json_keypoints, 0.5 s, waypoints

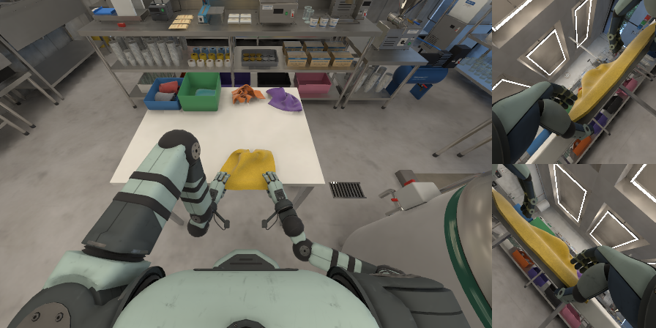R 440 -85 800, 73 24 -63, 61 18 77, 53, tips 13 7 104, 18 73 106, 3 72 105, -10 72 102. L 439 83 798, 71 -24 -66, -62 21 -75, 53, tips 12 -6 105, 17 -72 106, 3 -72 105, -11 -73 102. Base. Head 0 56. Camera 124 -1 1410, 56 0 -83, 0 -100 0
{"right": {"points": [352.4, -114.5, 876.4, 418.4, -92.1, 772.3, 462.5, -78.7, 828.3], "thumb": [12.6, 7.2, 104.4], "index": [17.8, 73.1, 105.8], "middle": [3.1, 71.7, 105.5], "ring": [-10.3, 71.5, 102.2]}, "left": {"points": [353.6, 111.9, 877.2, 416.6, 90.6, 770.8, 461.9, 74.9, 825.9], "thumb": [12.3, -6.4, 104.6], "index": [17.1, -72.3, 105.6], "middle": [3.3, -71.8, 105.3], "ring": [-10.9, -72.7, 102.4]}, "base": [0.0, 0.0, 0.000], "head": [0.000, 0.978]}

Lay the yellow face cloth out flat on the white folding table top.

{"right": {"points": [348.9, -115.6, 885.1, 419.1, -92.0, 786.3, 454.8, -81.2, 831.6], "thumb": [12.7, 14.9, 104.5], "index": [17.7, 68.1, 105.8], "middle": [3.1, 62.3, 105.5], "ring": [-10.3, 62.1, 102.2]}, "left": {"points": [350.9, 112.0, 887.4, 416.8, 90.6, 785.2, 453.9, 77.8, 828.5], "thumb": [12.4, -13.6, 104.6], "index": [17.9, -64.5, 105.6], "middle": [3.3, -62.4, 105.4], "ring": [-10.9, -63.2, 102.4]}, "base": [0.3, 0.1, 0.000]}
